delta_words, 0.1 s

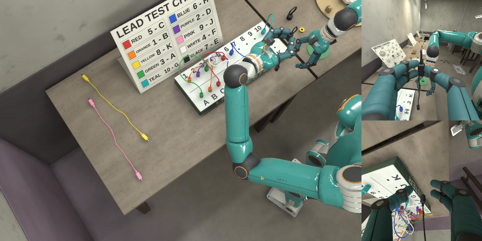R 449 1235 666, -42 90 -15, 33 0 -94, 35, tips 0 -27 145, 12 26 147, -12 25 146. L 333 978 602, 75 14 64, 65 0 -76, 9, tips 0 12 143, 12 -14 146, -12 -13 145. Base. Camera 1351, 0 95 32, 100 0 0

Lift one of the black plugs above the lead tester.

R right 0 open 1i500500500m500500500 L right 0 close 9t500488495i500510496m500509496
